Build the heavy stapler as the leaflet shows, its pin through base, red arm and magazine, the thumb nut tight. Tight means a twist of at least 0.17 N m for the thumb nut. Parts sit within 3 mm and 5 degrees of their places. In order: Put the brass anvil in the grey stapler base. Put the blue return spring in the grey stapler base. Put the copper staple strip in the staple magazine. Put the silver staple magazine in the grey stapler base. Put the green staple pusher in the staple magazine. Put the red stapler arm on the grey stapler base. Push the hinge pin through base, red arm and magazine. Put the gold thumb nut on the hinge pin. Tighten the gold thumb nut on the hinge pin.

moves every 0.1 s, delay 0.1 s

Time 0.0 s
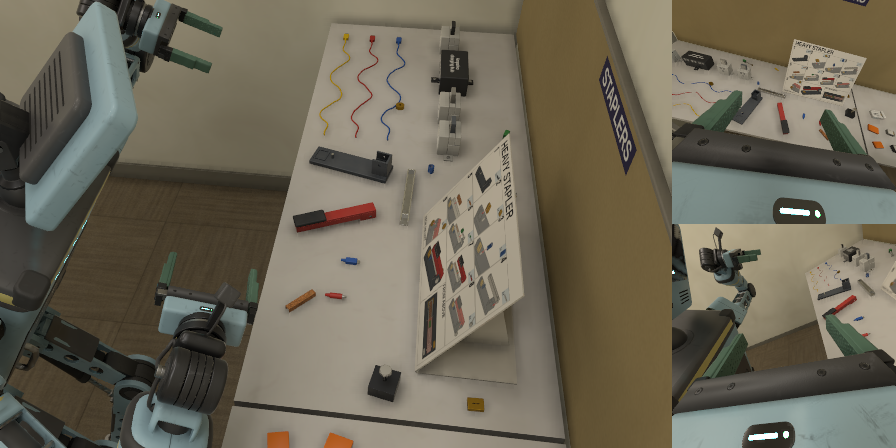C546 R456686404497516599595530498110e418738327 L445665522591542497494505400110e385696578

hold
R503503495498500500500 L503503503
R507507487496501499500 L508507508500501502500
R513512477492503498500 L516514516500502504500
R519517467488504498500 L523520523500502505500
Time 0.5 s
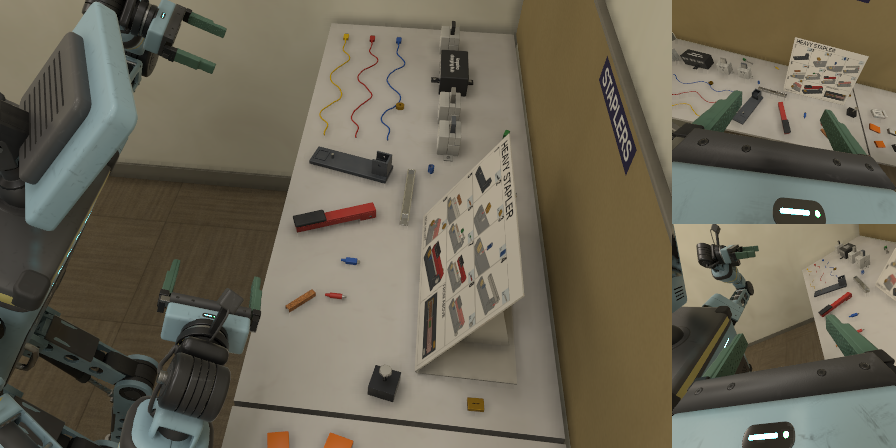C546 R458688400499521598595529495110e417738325 L448667525590544496493505400110e387699578

R524521459485504498500 L528525526500502505500
R525523456484504497460 L530529525500502506500
R525523455484504497460 L532531522500503507500
R525522455484505498460 L532532519500503507460
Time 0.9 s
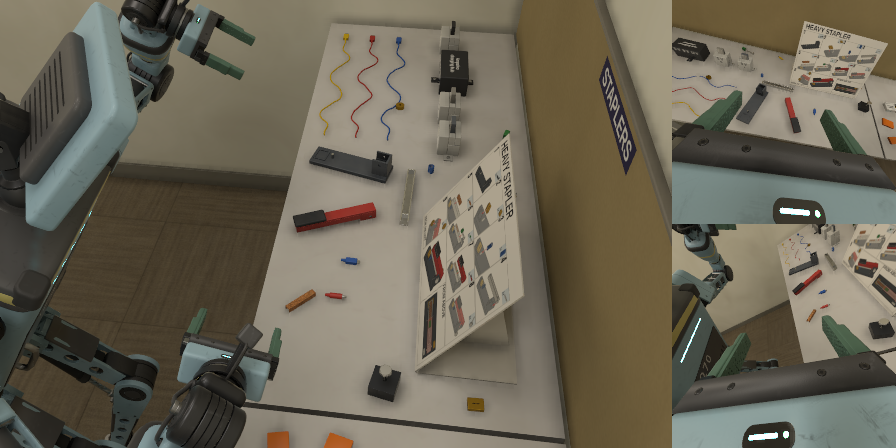C546 R468697382506542591596523483093e415731318 L460679535585552492488504401110e391714576

R525522455483505498460 L533534515500503507460
R525523455483505499474e496478487 L534536510501503508460
R525523454483505499500e495477487 L533537503501504509460
R525522453484505499500e496475488 L532538495501504508474
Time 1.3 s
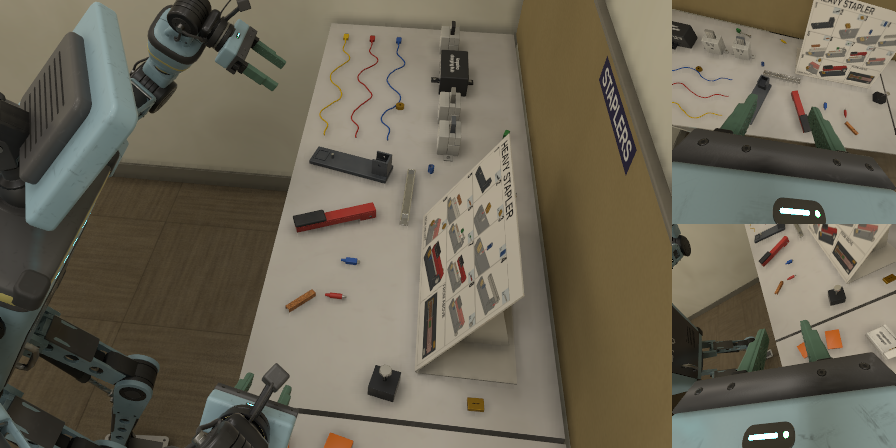C546 R479708362512563577595516472045e413722312 L475695541578562488483503402064e392721574

R524521455485504499500e498477492 L530536488501504507500
R523520458485504499500 L527532483501503507500
R520518462486504500500 L523528481501503507500e493445509
R516515470489504500500 L517523481501503505500e487422506
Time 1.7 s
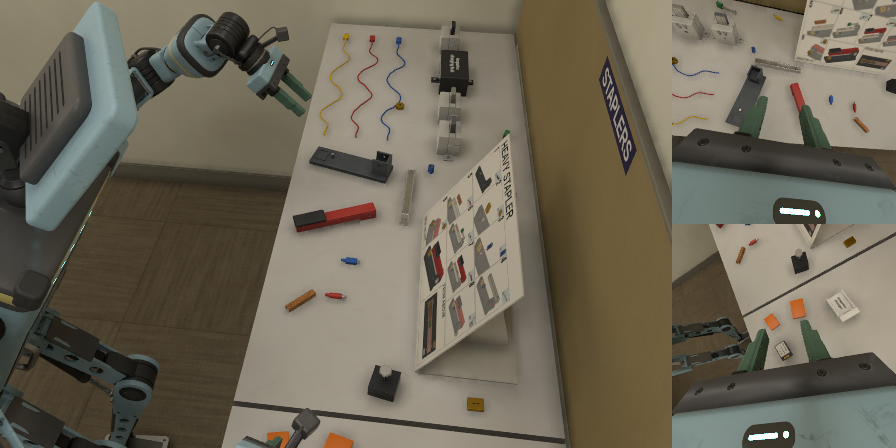C546 R489717342517578560593508464045e413713309 L487711535569571485477502403045e392713576

R513512475491503500500 L512518482500502504500e494417496
R513510477491502499500 L512517480500502504500e506429488
R512510479492502500500 L515521474500502505500e520440480
R511509482493502500500 L517526466500503506500e533449473
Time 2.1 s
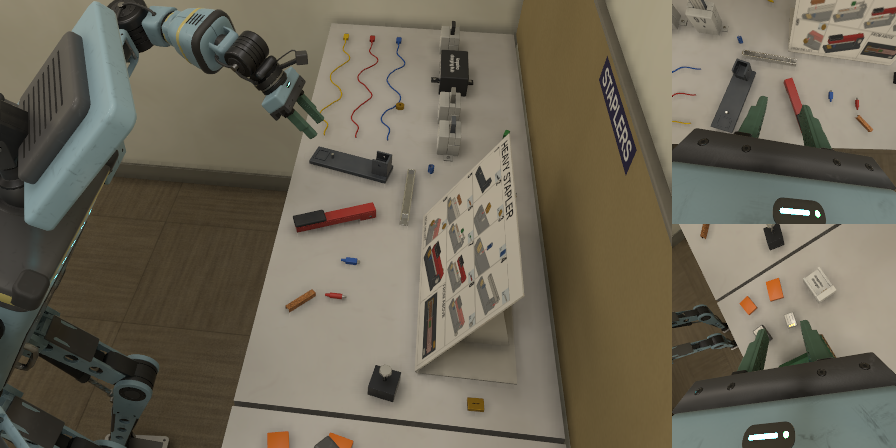C546 R495722331519586547591502459045e415709310 L493720528563576484474502403045e390680575

R507506488495502500500 L516527460500504506500
L514524460500503505500
L509519467500502504500
L506513476500502503500
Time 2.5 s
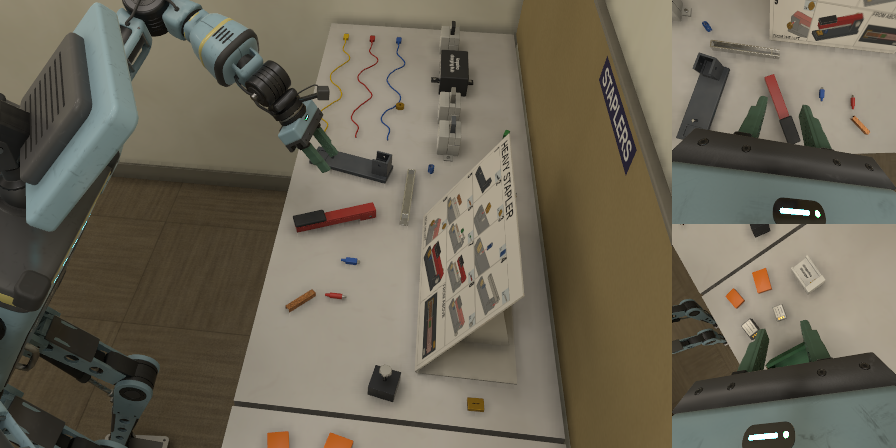C546 R497724327520589542591500458045e417707312 L500731513556581483470500405045e405663563

L503507487
L501502495
hold
R500500500
hold
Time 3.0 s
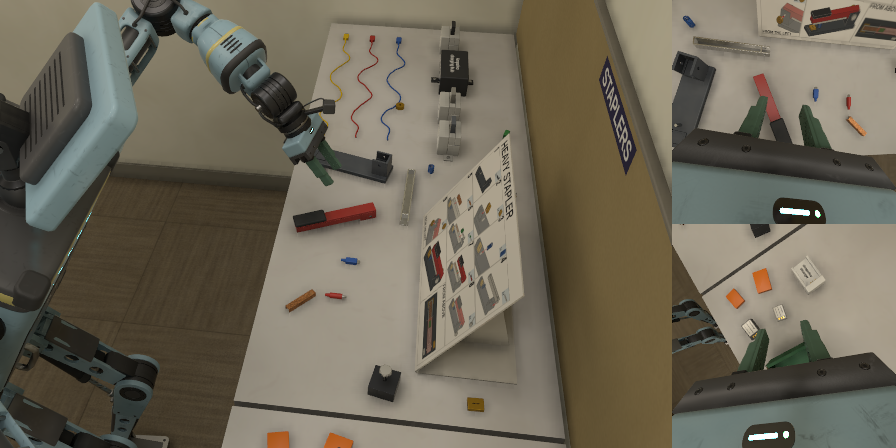C546 R497724327520589542591500458045e417707311 L501734508554582482469500405045e411661558

B505501506
B517504519
B531508535
L504504501500500501500 B543511549
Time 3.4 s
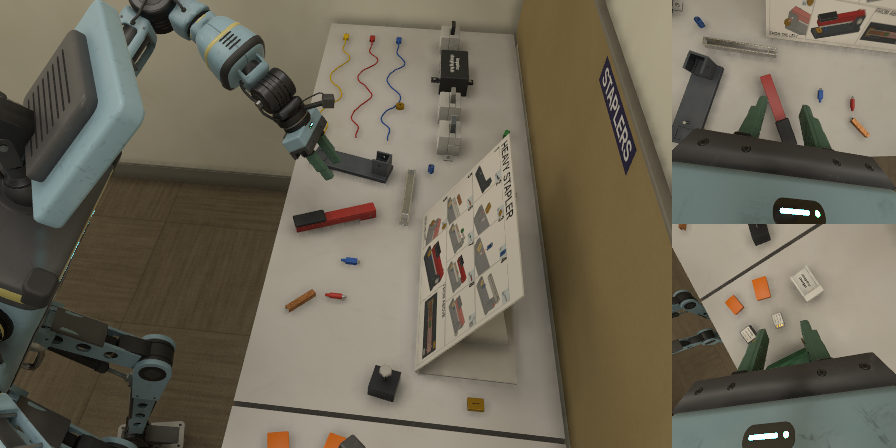C546 R505723333519588543592500461045e422707313 L502733514555582484473500404045e411661560

B552514558
B555515562
L501500501 B554515561
B548513555
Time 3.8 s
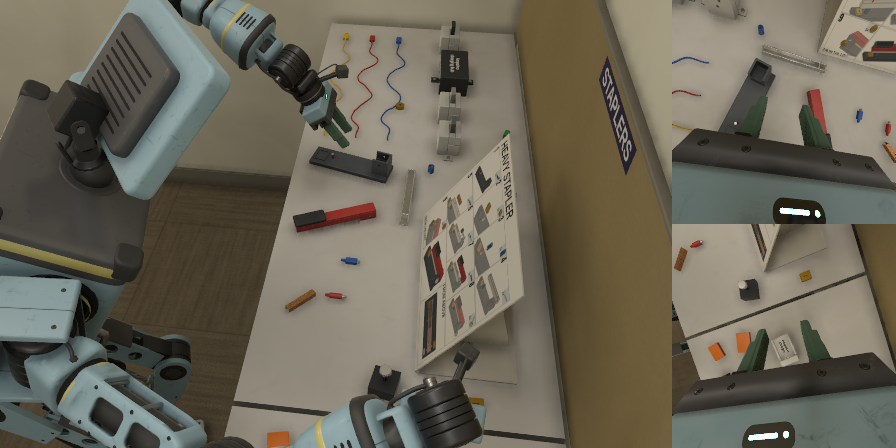C546 R545724367510588546598500478045e463707332 L509734545557582494490500401045e411661573

B538510544
B525507529
B511503513
hold
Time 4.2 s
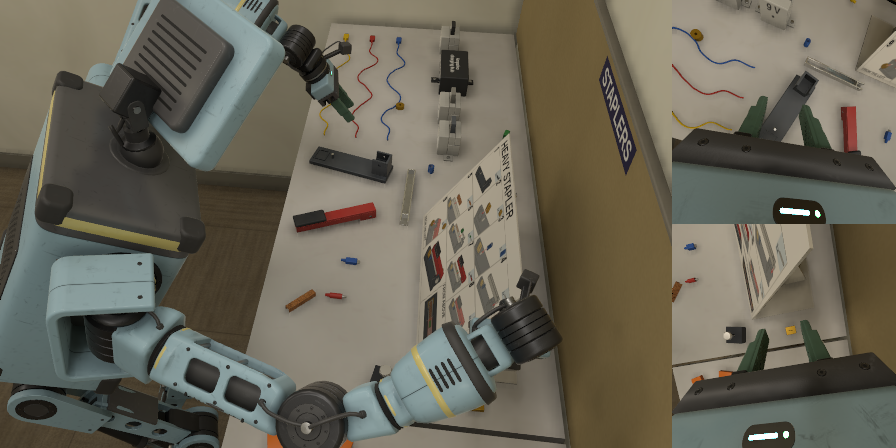C546 R567724394504589546599501490045e494707352 L511734566557582500502499400045e410661584

hold
hold
hold
hold
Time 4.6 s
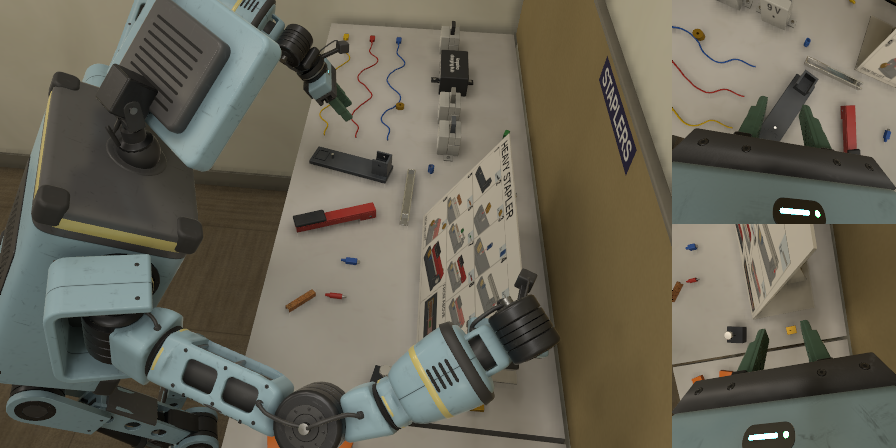C546 R566724393505588546599500489045e495707352 L510733566557582501502500400045e409661584

hold
hold
R500509500501500500500 L495495501499502498500
R500519500 L490490502498504495500
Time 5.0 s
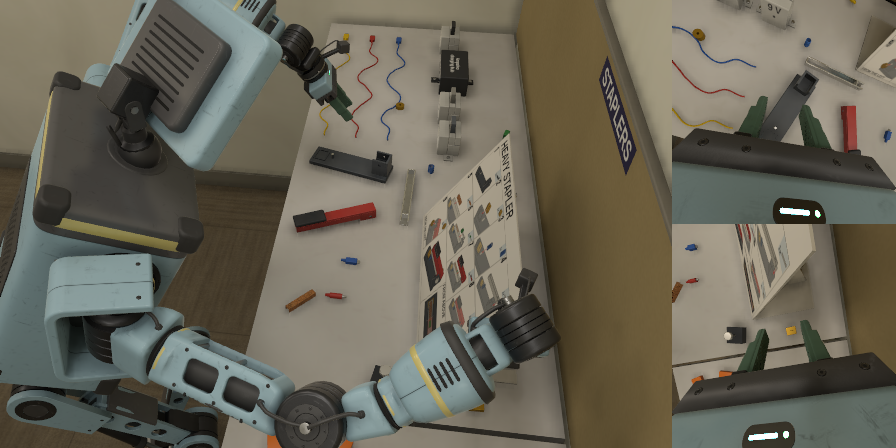C546 R566724393505588547599500489045e495707352 L510733566557582500501500400045e410661584

R500532499502500500500 L483483503497507491500
R500540499504500499500 L478478504496509488500
R500544500504500499500 L478477502495509488500
R500543499503500500500 L480478500496509488500
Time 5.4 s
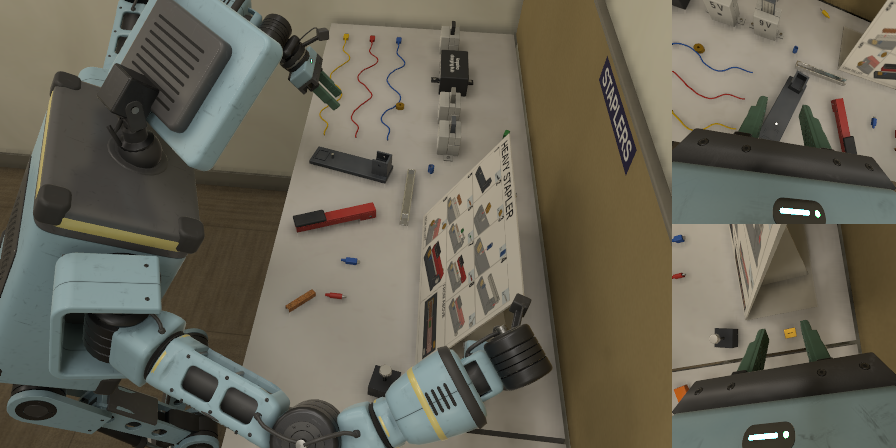C546 R566739393505586550599500489045e492714349 L502725567568573489490495401045e394671591

R501541499503500500500 L484478497496510489500
R501540499504500499500 L487478493496511489500e488583504
R500535500504500499500 L490477491496510488500e497569498
R500528500503500500500 L495477486496511487500e500541496
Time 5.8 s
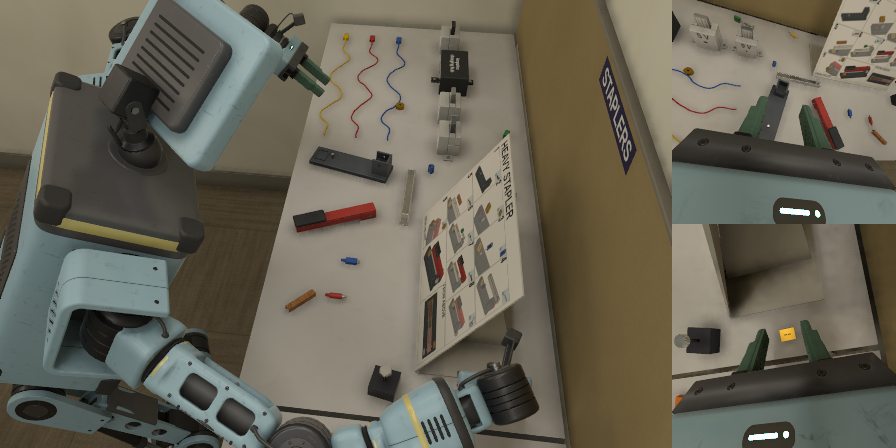C546 R566757392506584555599500490045e489724348 L496715565577558474473492404045e382703595

R501517500502500500500 L499479484497510489500e503521497
R500508500 L501489491498505494500e508517497
R500502500 Le509519497
R500500500 L500500501e509519497
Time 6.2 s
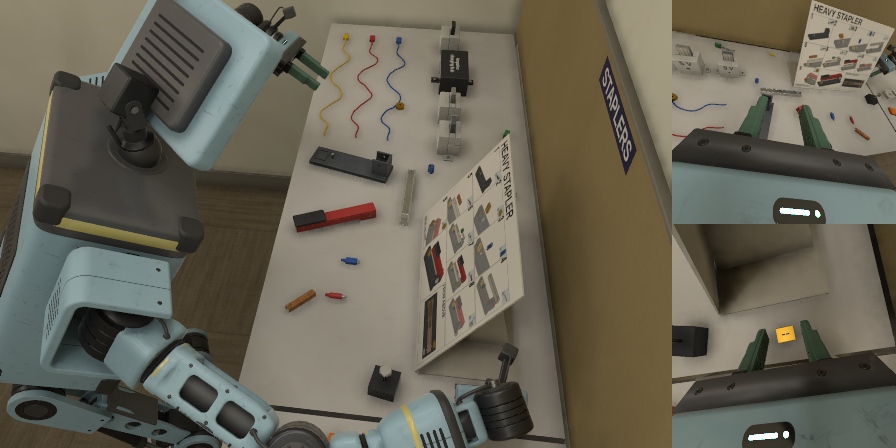C546 R566763392506582557599500490045e487727348 L495708560580547463462492408045e383717593

Le511520496
L501500500500500500485e513521495
L511498489499503498500e519513497
L525494475499506495500e528502500
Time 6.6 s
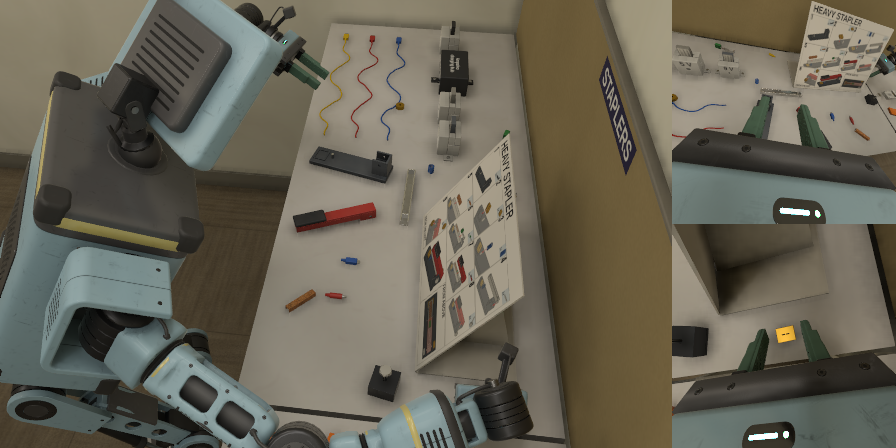C546 R566763392506582556599500490045e487727348 L496708559580546462461492408033e388726592

R500500500501500500500 L536498470500505496500e539502498
L542507473501503499500e549509492
L545516478502500503500
L546522483503498506500
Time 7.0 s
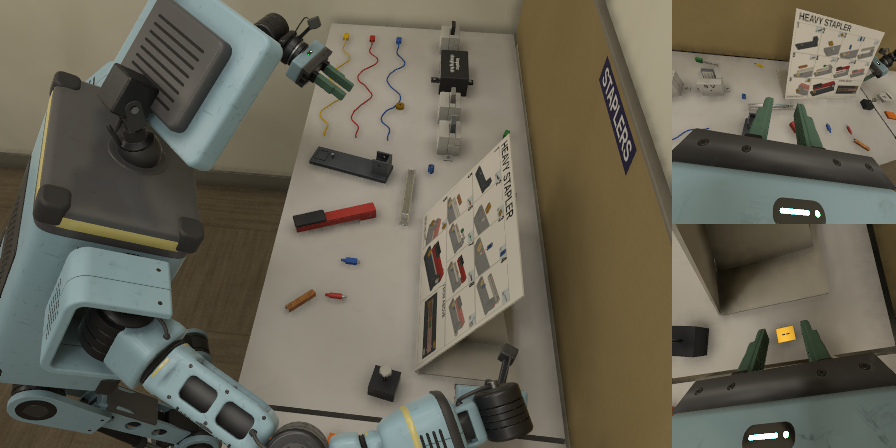C546 R566763392506582557599500490045e487727348 L512709547579544457455494411030e405728590

L545527489504496508500
L544531493504494510500
L542534498504493511500
L540537502505493512500
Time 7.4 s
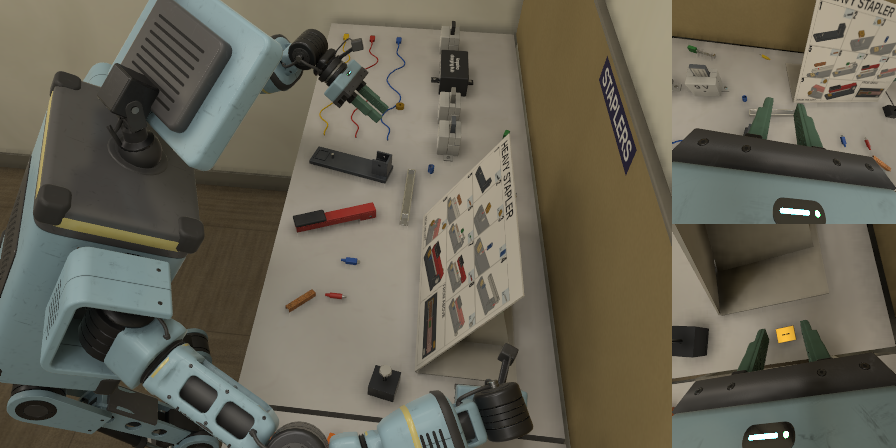C546 R566763392506582557599500490045e487727348 L531721542575557465461494408030e426731582

L538540505505492513500
L536542509505492514500
L533543512505491514500
L531544515506491514500
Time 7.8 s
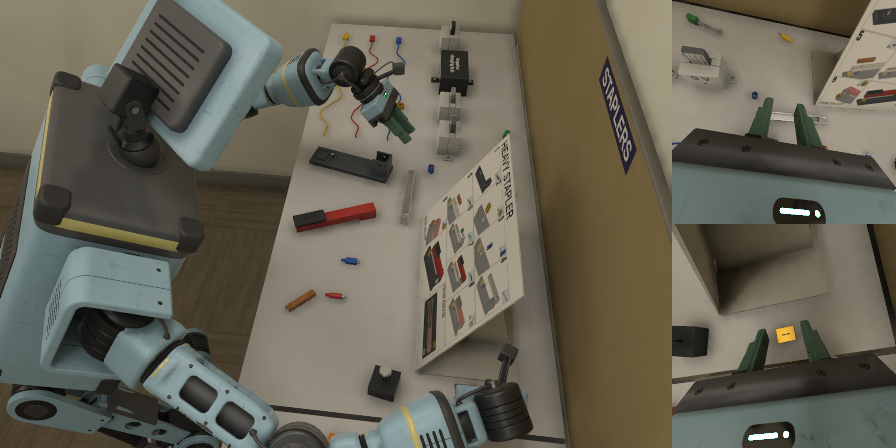C546 R566763392506582557599500490045e487727348 L548738544565573477472495404030e441730573

L528544517505491514500
L525542518505491514500
L519534515504493511500
L512524511503495508500
